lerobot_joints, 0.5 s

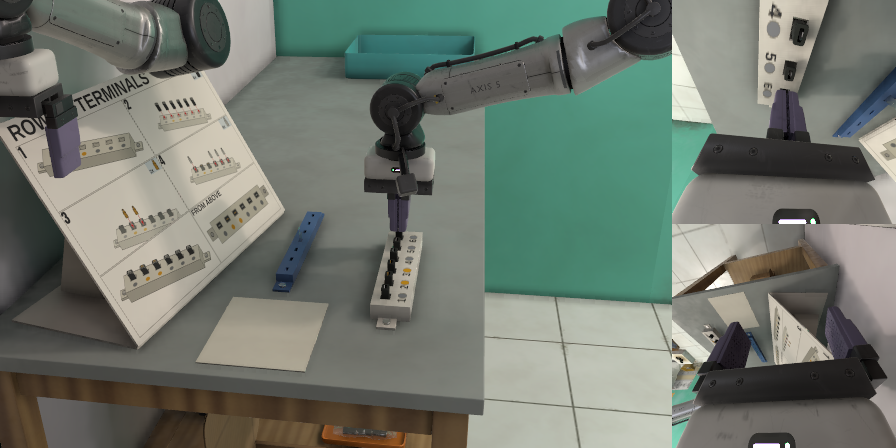R joints 22 -10 12 96 -15 -115 -14, 507 -246 265, 0 0 -100, 0 -100 0, 94. L joints 24 31 -104 108 17 -73 97, 144 100 52, 0 0 -100, 0 -100 0, 1. Torso joints 581. Camera 1155 193 519, -89 -16 -42, -17 99 -2
{"right_j1.pos": 21.9, "right_j2.pos": -9.6, "right_j3.pos": 12.0, "right_j4.pos": 95.9, "right_j5.pos": -14.6, "right_j6.pos": -115.2, "right_j7.pos": -14.1, "right_grip.pos": 100, "left_j1.pos": 24.2, "left_j2.pos": 31.0, "left_j3.pos": -103.6, "left_j4.pos": 107.5, "left_j5.pos": 17.5, "left_j6.pos": -72.9, "left_j7.pos": 96.8, "left_grip.pos": 1, "t1.pos": 581.0}

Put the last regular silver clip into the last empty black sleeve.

{"right_j1.pos": 21.9, "right_j2.pos": -9.6, "right_j3.pos": 12.0, "right_j4.pos": 95.9, "right_j5.pos": -14.6, "right_j6.pos": -115.2, "right_j7.pos": -14.1, "right_grip.pos": 100, "left_j1.pos": 23.9, "left_j2.pos": 30.8, "left_j3.pos": -103.6, "left_j4.pos": 106.9, "left_j5.pos": 17.3, "left_j6.pos": -72.6, "left_j7.pos": 96.7, "left_grip.pos": 13, "t1.pos": 581.0}
